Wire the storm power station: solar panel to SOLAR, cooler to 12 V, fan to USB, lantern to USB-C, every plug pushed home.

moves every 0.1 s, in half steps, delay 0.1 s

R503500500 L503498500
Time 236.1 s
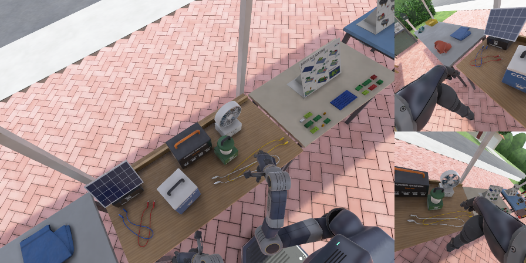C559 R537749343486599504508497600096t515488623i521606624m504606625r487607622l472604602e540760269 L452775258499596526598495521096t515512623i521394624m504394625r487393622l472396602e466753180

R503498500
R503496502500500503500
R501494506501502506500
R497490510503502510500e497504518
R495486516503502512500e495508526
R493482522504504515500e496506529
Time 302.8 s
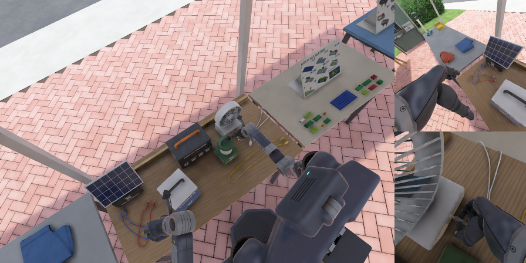C559 R524849440434575499561554558002t518534606i519556607m506546562r489543556l478542551e583793358 L432733286496597526594495533096t515512623i521394624m504394625r487393622l472396602e455711209

Rt502508497
Rt503509496i502491495
Rt503511495i502490494
Rt503512494i502488493
R496496504t504513493i503487492
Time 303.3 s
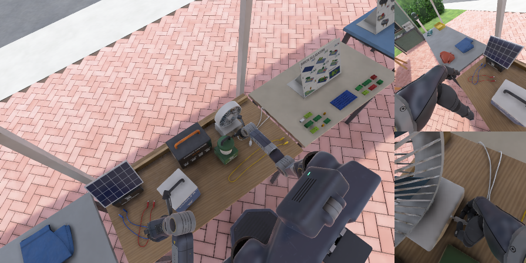C559 R524849441434575499561554558001t517535606i519556607m506546562r489543556l478542551e583792358 L432733285496596526594495533096t515512623i521394624m504394625r487393622l472396602e455711209

Rt504513493
Ri501486491
Ri503487492
hold
hold
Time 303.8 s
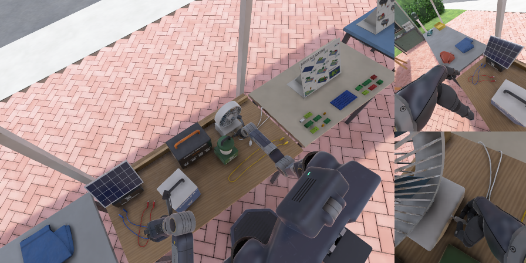C559 R523849440434575499561554558000t517535605i519556607m506546562r489543556l478542551e583792358 L432733285496596526594495533096t515512623i521394624m504394625r487393622l472396602e455711209

R497494506
R499492507
hold
R500496508
R500498508
R499500507
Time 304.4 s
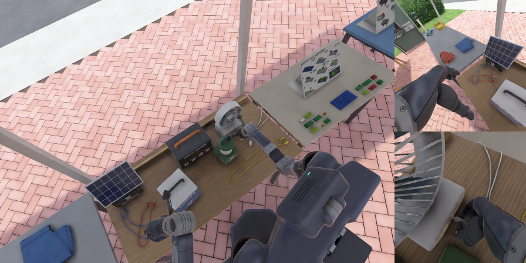C559 R524849441434575499561554558001t517535605i519556607m506546562r489543556l478542551e583792359 L432733285496596526594495533096t515512623i521394624m504394625r487393622l472396602e455711209

R496500504
R494500503
R494498503
R494494503
R496492501
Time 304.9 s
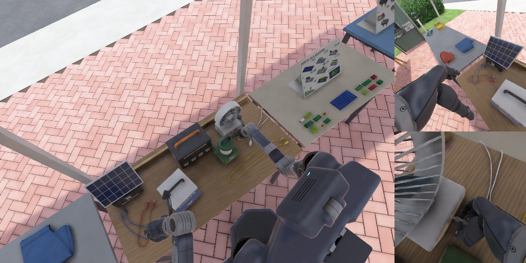C559 R523850441434575500561554558001t517535605i519556607m506546562r489543556l478542551e583792359 L432733285496596526594495533096t515512623i521394624m504394625r487393622l472396602e455711209

R497490503
R499492507
R499494507
R499496507
hold
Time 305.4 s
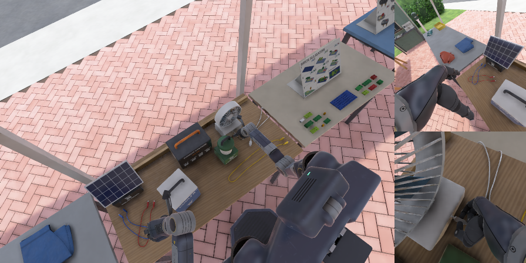C559 R523849440434575499561554558001t517535605i519556607m506546562r489543556l478542551e583792358 L432733285496596526594495533096t515512623i521394624m504394625r487393622l472396602e455711209

hold
R501498501
R503500497t505513494
R506502492
R507504490
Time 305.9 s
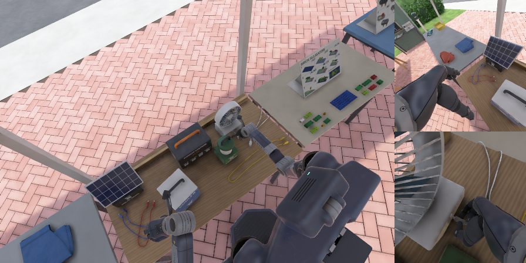C559 R523849440434575500561554558001t518535605i519556607m506546562r489543556l478542551e583793358 L432733285496597526594495533096t515512623i521394624m504394625r487393622l472396602e455711209

R507502493t502509496i502491494
R504500496t500505499i501494497
hold
hold
Rt501506497
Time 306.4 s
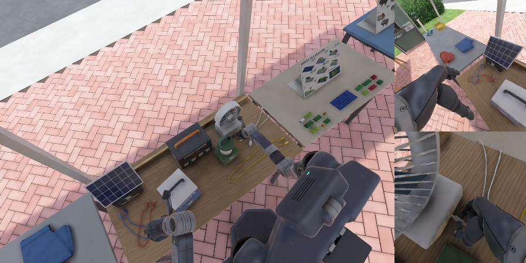C559 R524850439434575500561554558002t520534607i519556608m506546562r489543556l478542551e584793356 L432733285496596526594495533096t515512623i521394624m504394625r487393622l472396602e455711209

hold
hold
R503498503501496501500
R503496506503492503500
R500498506
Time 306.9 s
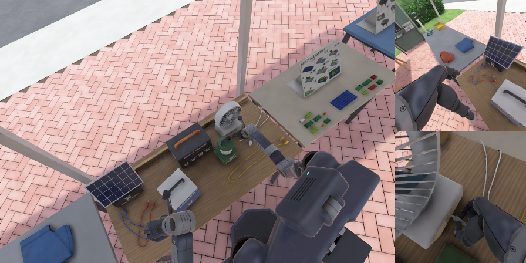C559 R524850439434575499560554559002t520534606i519556608m506546562r489543556l478542551e584793356 L432733285496597526594495533096t515512623i521394624m504394625r487393622l472396602e455711209

R497500506
R496498507
R496498507
R497496506t500507497i501493496
Rt501508496i502492495
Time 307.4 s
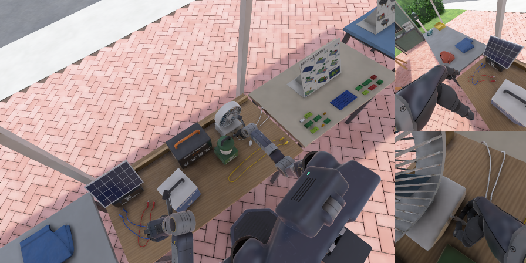C559 R523850441433574498558554561002t519534606i519556608m506546562r489543556l478542551e583793358 L432733285496596526594495533096t515512623i521394624m504394625r487393622l472396602e455711209

R499496504t501510496i502490494
Rt502511495i503489493
Rt502513494i503488492
Rt502514493i503487491
Rt503516491i504484489
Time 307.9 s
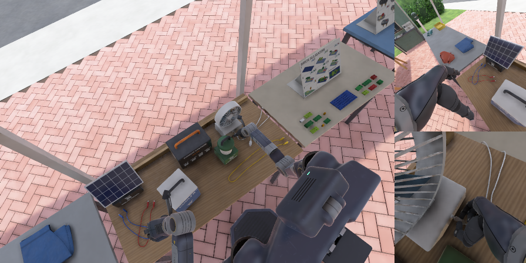C559 R523850441433574498558554560001t518535606i518556608m506546562r489543556l478542551e583793358 L432733285496596526594495533096t515512623i521394624m504394625r487393622l472396602e455711209

R494492506t503521487i505480485
R493490507500498503500t503522486i505479484
R494490508493498513500t504523486i506478483
R494490508486500523500
R494490508487500521500
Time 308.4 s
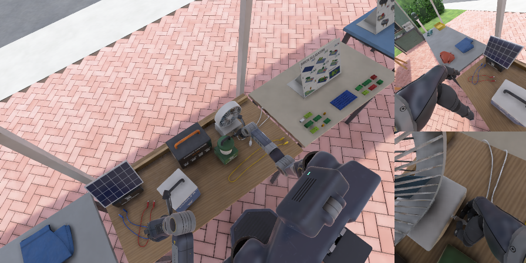C559 R523850441431572495556558559000t518536606i518556608m506546562r489543556l478542551e583792359 L432733285496596526594495533096t515512623i521394624m504394625r487393622l472396602e455711209

R494490508496500513500
R494490508506500500500
R494490508513500487500
R494490508514500483500
R494490508514500483500
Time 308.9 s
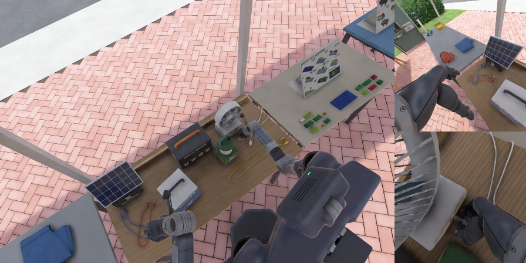C559 R523850441428569493554562557000t518536606i518556608m506546562r489543556l478542551e583792360 L432733285495596526594495533096t515512623i521394624m504394625r487393622l472396602e455711209

R493490507516500485500
R493492507516500485500
R491492508516500485500
R491492508514498483500
R493492507509498492500
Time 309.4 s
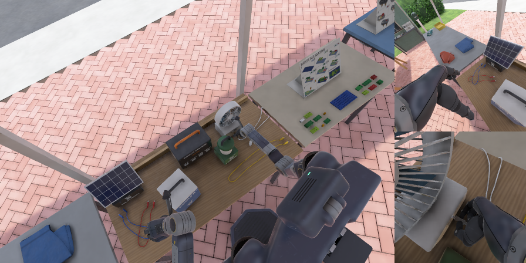C559 R523850441440580502563545563000t518536606i518556608m506546562r489543556l478542551e582792358 L432733285495596526594495533096t515512623i521394624m504394625r487393622l472396602e455711209

R494492508500500503500
R494494508491500517500
R496492510486500525500
R494492508490500518500
R494492508
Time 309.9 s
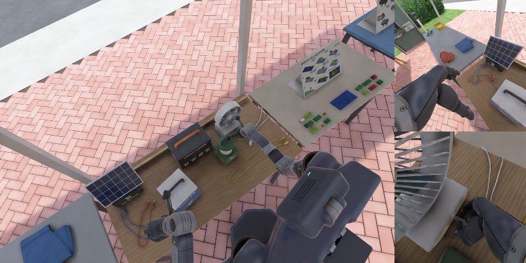C559 R523850441436576499560551561000t518536606i518556608m506546562r489543556l478542551e582792359 L432733285496596526594495533096t515512623i521394624m504394625r487393622l472396602e455711209

Re504494510
hold
hold
hold
hold
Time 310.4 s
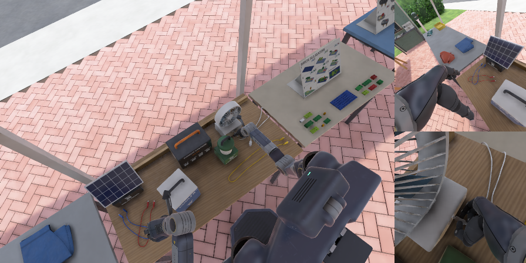C559 R523850441434575498559554560000t518536606i518556608m506546562r489543556l478542551e583792359 L432733285496596526594495533096t515512623i521394624m504394625r487393622l472396602e455711209

R496488507491498514500
R496486507486498525500
R496486510486500525500
R496484510490500518500
hold
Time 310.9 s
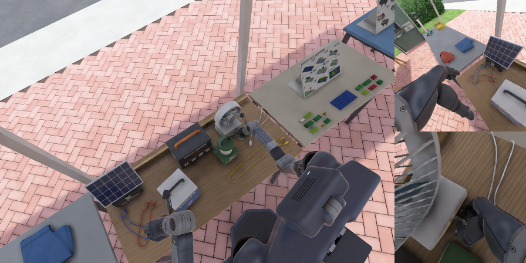C559 R522849441425565491551566555000t518536606i518556608m506546562r489543556l478542551e584791361 L432733286496597526594495533096t515512623i521394624m504394625r487393622l472396602e455711209

R497484508506500500500
R496488507511500489500
R496490507516500482500
R496492507521500476500t504521486i506477481
R494492506524500473500
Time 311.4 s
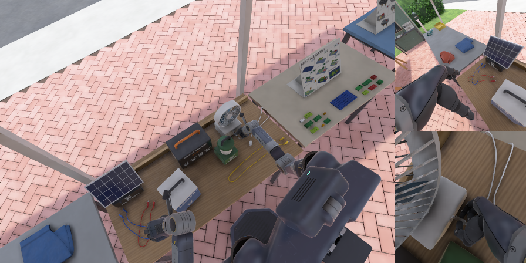C559 R522849441428569493554562557000t518536606i518557609m506546562r489543556l478542551e583791361 L432733285496596526594495533096t515512623i521394624m504394625r487393622l472396602e455711209

R494490506523500475500
R494492506520500477500
R494494506516500485500
hold
R496496507501500504500
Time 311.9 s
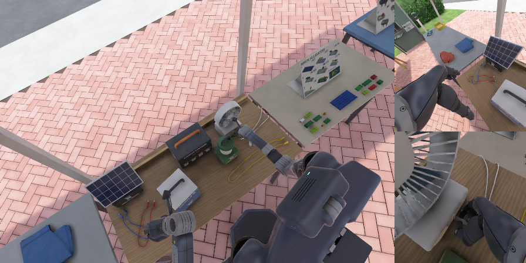C559 R523850442445584506565538565000t519536606i518556609m506546562r489543556l478542551e581792359 L432733285496596526594495533096t515512623i521394624m504394625r487393622l472396602e455711209

R496496507493498513500
R497494506487498521500
R496494507484500524500
R496492507490500518500
R497488506
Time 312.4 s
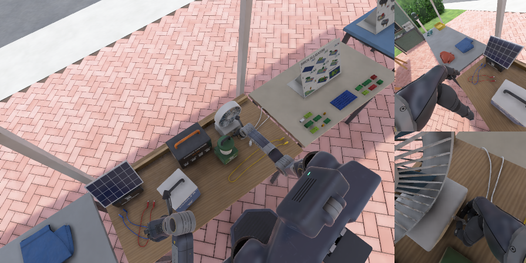C559 R523850442436577499560551561000t518536606i518556608m506546562r489543556l478542551e582792359 L432733285496596526594495533096t515512623i521394624m504394625r487393622l472396602e455711209

hold
R496490507
hold
hold
R496488507493500513500
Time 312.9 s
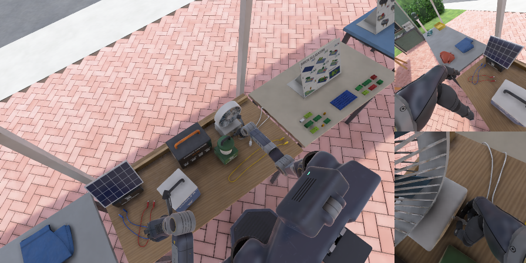C559 R523849442434575497558554560000t518536606i518556608m506546562r489543556l478542551e583792359 L432733285496596526594495533096t515512623i521394624m504394625r487393622l472396602e455711209

R494486508486500525500
R494484508486500525500
R494482508491500520500
R497482508
R499486507503500500500
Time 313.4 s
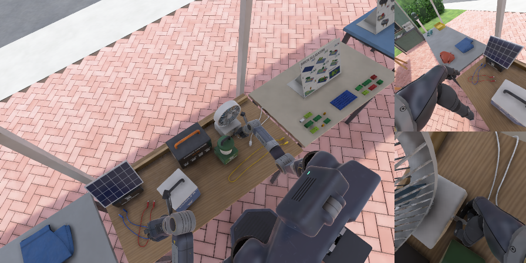C559 R521848442422562490549569553000t519536606i518557609m506546562r489543556l478542551e583791361 L432733286496597526594495533096t515512623i521394624m504394625r487393622l472396602e455711209

R499488507511500489500
R497490506517500480500t503521487i506477480
R497490506521500476500
R497492506524500473500e499500501
R497492506524500473500
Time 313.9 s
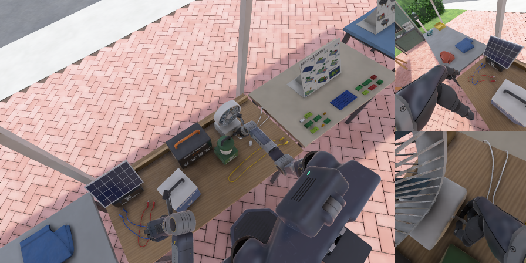C559 R522849442434575497559554560000t519536606i518557609m506546562r489543556l478542551e582791360 L432733285496597526594495533096t515512623i521394624m504394625r487393622l472396602e455711209

R499490507520500477500
R497492506514500486500
R497494506509500494500
R497494506500500503500
R497494506493500513500
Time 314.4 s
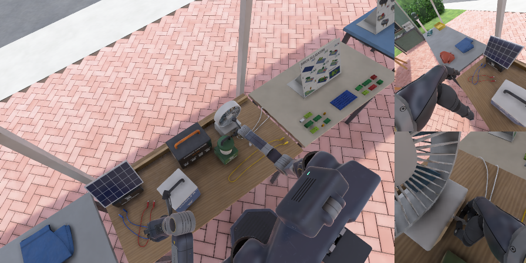C559 R522849442446584506566538565000t519536606i518556609m506546562r489543556l478542551e582792360 L432733285496596526594495533096t515512623i521394624m504394625r487393622l472396602e455711209

R499494504487500521500
R499492504486498525500
R497490506490498518500
R497488506
hold
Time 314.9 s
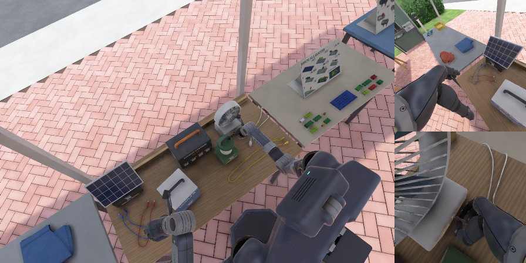C559 R522849442434575497558554561000t519536606i518556609m506546562r489543556l478542551e583791360 L432733286496597526594495533096t515512623i521394624m504394625r487393622l472396602e455711209

hold
R496486507
R493486510
hold
hold
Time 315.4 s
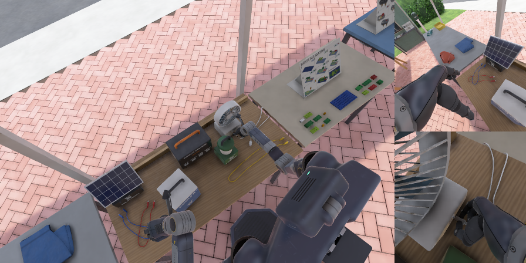C559 R522849443434575497558554560000t519536606i518556609m506546562r489543556l478542551e582791361 L432733286496597526594495533096t515512623i521394624m504394625r487393622l472396602e455711209

R497490506
R497492506
hold
R496490504
hold
R496488504
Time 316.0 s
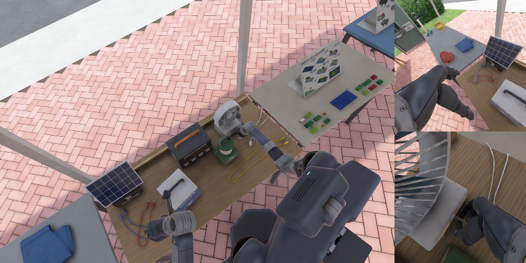C559 R522849443434575497558554560000t519536606i518556609m506546562r489543556l478542551e582791361 L432733286496597526594495533096t515512623i521394624m504394625r487393622l472396602e455711209

R497488506
Rt502521488i506477479
hold
hold
R500492503
R503496500
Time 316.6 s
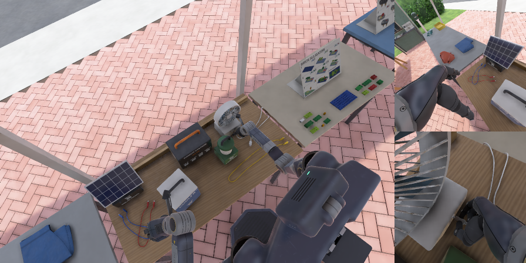C559 R522849443434575497558554560000t519536606i518557609m506546562r489543556l478542551e582791361 L432733286496597526594495533096t515512623i521394624m504394625r487393622l472396602e455711209

R507498496
R509500494
R509500494
hold
hold
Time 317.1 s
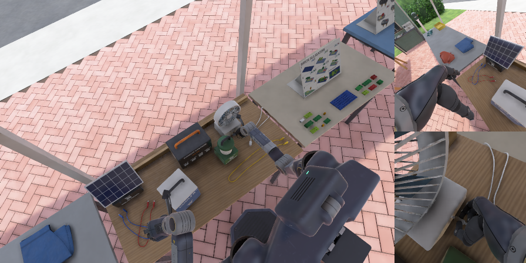C559 R522849443433574498558554561000t519536607i518556608m506546562r489543556l478542551e583792360 L431733286496597526594495533096t515512623i521394624m504394625r487393622l472396602e455711209

hold
hold
hold
hold
R501502499t502515492i504482486
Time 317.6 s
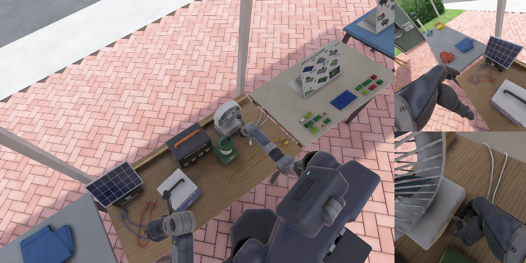C559 R523849442433574498558554561000t518536607i519556608m506546562r489543556l478542551e583792359 L432733285496596526594495533096t515512623i521394624m504394625r487393622l472396602e455711209

Rt500505498i501493496
Rt500499500i500501500
Rt500498500i500502500
Rt501497501i500503500
Rt500496501i499504500
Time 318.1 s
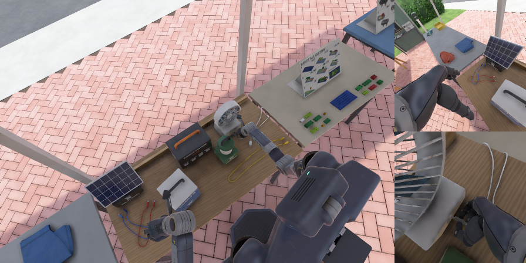C559 R523850442433574498558554561003t518534607i518558609m506546562r489543556l478542551e583792359 L432733286496597526594495533096t515512623i521394624m504394625r487393622l472396602e455711209

R501498499t500493501i499508500m500499505r500498504l501498504
Rt499497500i499506500m500499506r500499503l500499503
Rt499499498m500500506r500498506l501498506
Ri500501499m500500506r500499503l500499503
Ri500500499m500499505r500500502l500500503
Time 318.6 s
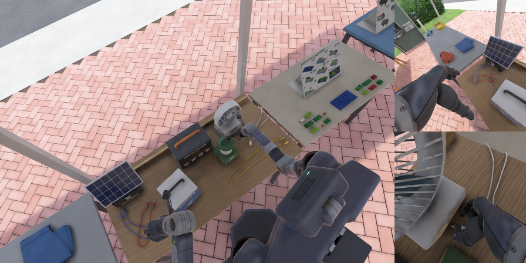C559 R523849442433574498558554561011t518529608i517565609m506545568r490542560l478540554e583792359 L432733286496597526594495533096t515512623i521394624m504394625r487393622l472396602e455711209

Rm500499504r500500502l500500502
R504498499m500500502
R510490499m500500502r500500502
R520482497m500500501r500500502l501500501
R531472495l501500501
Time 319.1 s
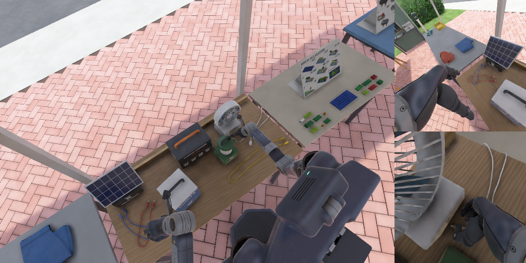C559 R523849442433574498558554561011t517529606i517566608m506544574r490541563l478539558e584792359 L432733286496597526594495533096t515512623i521394624m504394625r487393622l472396602e455711209

R537466489
R534470489r500499501
R526478492
R516488496
hold
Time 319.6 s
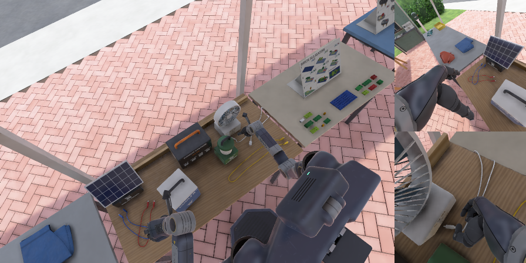C559 R531841440433574498558554561011t517529606i517566608m506544574r490540566l479539559e587794354 L432733285496596526594495533096t515512623i521394624m504394625r487393622l472396602e455711209

hold
hold
R499476501506496500500
R496452504513492499500
R496430507518486496500
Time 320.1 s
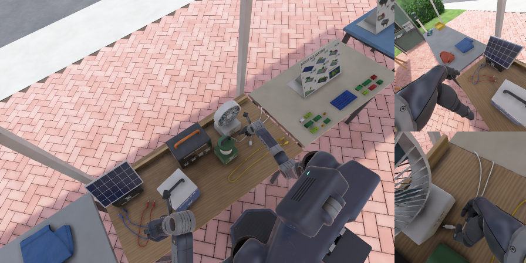C559 R532839440433574498557553563011t517529606i517566608m506544574r490540566l479539559e587794354 L432733286496597526594495533096t515512623i521394624m504394625r487393622l472396602e455711209

R494414508523482494500
R490404510524480496500e507496513
R490402510527480496500e508494517
R493400510527478496500
R493398510524478496500
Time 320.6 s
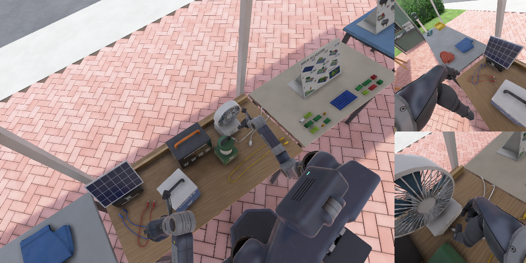C559 R529816443437577504548535581011t517529606i517566608m506544574r490540566l479539559e588794355 L432733285496597526594495533096t515512623i521394624m504394625r487393622l472396602e455711209

R494398508524478496500
R494400506525476497500
R496400504524474499500
R497398506523474497500
R499398504523474497500e508472545
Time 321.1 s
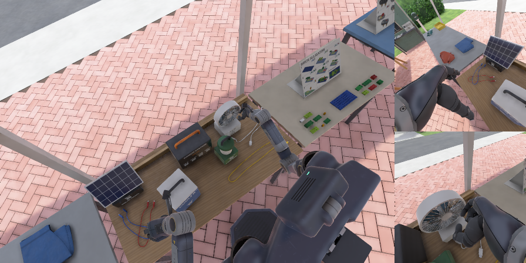C559 R527789445438578508529513595011t517529606i517566608m506544574r490540566l479539559e589791362 L432733286496597526594495533096t515512623i521394624m504394625r487393622l472396602e455711209

R499398501521474499500e511470548
R500398500520474497500e508466551
R501398499520474497500e505460551
R504398496517474497500e507454552
R506398494514472497500
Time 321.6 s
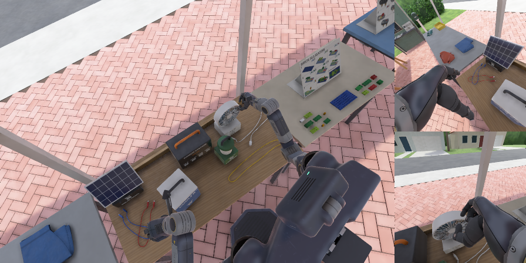C559 R527761446439578509505492600011t517529606i517566608m506544574r490540566l479539559e591782375 L432733286496597526594495533096t515512623i521394624m504394625r487393622l472396602e455711209

R507398493514472497500
R509400492514472497500
R509408492513474496500
R507420493511478497500
R506440494507484499500
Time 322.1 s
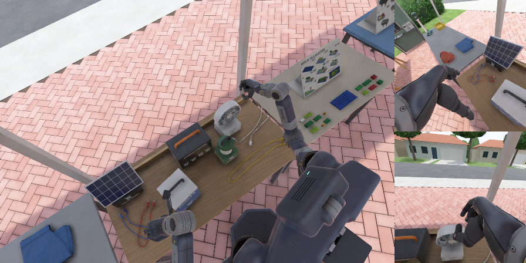C559 R528734444440580504479480596011t517529606i517566608m506544574r490540566l479539559e592766389 L432733286496597526594495533096t515512623i521394624m504394625r487393622l472396602e455711209

R504460496506490500500e506468517
R503480497503494500500
hold
hold
hold
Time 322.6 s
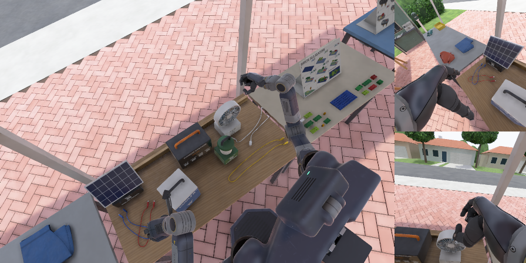C559 R529725444441580502470476592011t517529606i517566608m506544574r490540566l479539559e593759394 L432733286496597526594495533096t515512623i521394624m504394625r487393622l472396602e455711209

B500495499
B499487496
B497478493
B495470490
R514500506 B494462488
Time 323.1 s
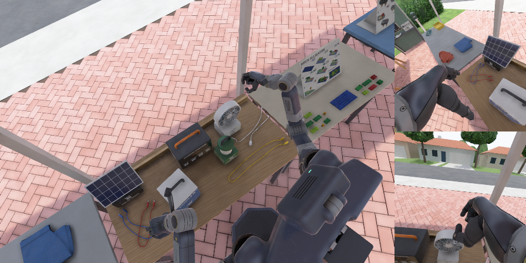C559 R533724446441581503471476592011t517529606i517566608m506544574r490540566l479539559e599759396 L434734289496596526595495532096t515512623i521394624m504394625r487393622l472396602e459711213

B494454486
B493448484
B492443482
B491440481
B491437480
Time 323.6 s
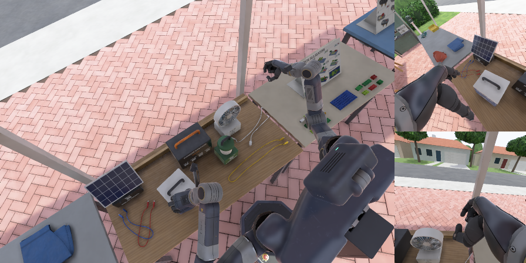C559 R565724464441580506476476594011t517529606i517566608m506544574r490540566l479539559e626759410 L458733313497596526596495527096t515512623i521394624m504394625r487393622l472396602e476711235

B490435479
B490435479
B491436480
B491438481
B491442482
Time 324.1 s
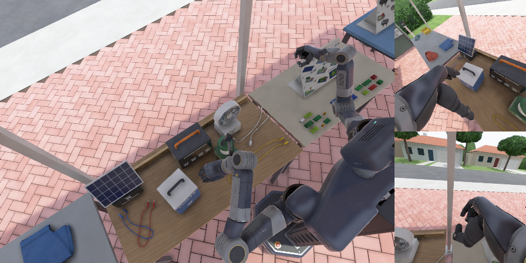C559 R609724484441580510484476596011t517529606i517566608m506544574r490540566l479539559e665759425 L490733342499597526598496519096t515512623i521394624m504394625r487393622l472396602e502711262

B492447483
B494452485
B495459487
B495467489
B496475492
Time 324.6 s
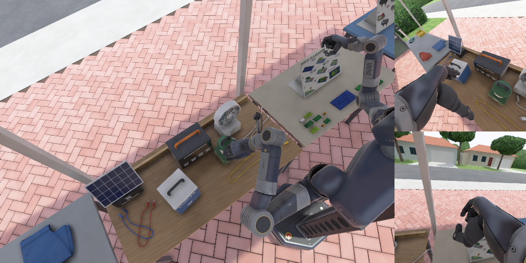C559 R645725498442580514489476596011t517529606i517566608m506544574r490540566l479539559e697759436 L518733364501597526599496513096t515512623i521394624m504394625r487393622l472396602e524711283

B498483495
hold
hold
hold
hold
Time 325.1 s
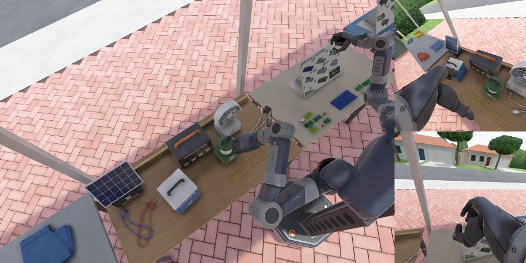C559 R655725501442580515491476597011t517529606i517566608m506544574r490540566l479539559e706759438 L525733369501597526599496512096t515512623i521394624m504394625r487393622l472396602e531711288

R506500499
hold
hold
hold
hold
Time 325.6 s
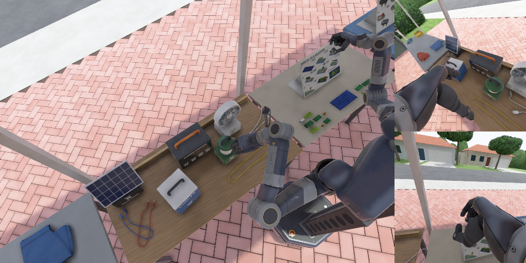C559 R654725501442580515491476597011t517529606i517566608m506544574r490540566l479539559e706759438 L525733369501597526599496511096t515512623i521394624m504394625r487393622l472396602e531711288

hold
hold
R502504497 L502504497
R504514498e500514500 L504514498e499514502
R503526499e499528502 L503526499e498528503
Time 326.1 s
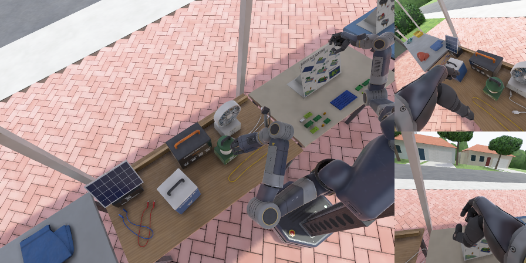C559 R654725501442580515491476597011t517529606i517566608m506544574r490540566l479539559e706760438 L525733368501597526599495512096t515512623i521394624m504394625r487393622l472396602e531712288

R501538498e499538502 L501536498e498538503
R501546498e499546497 L501546498e499544502
R501548498e498548496 L501550498e500546500
R502542497e498544499 L501544498e499544502
R502542497e500542500 L502542497e499544502
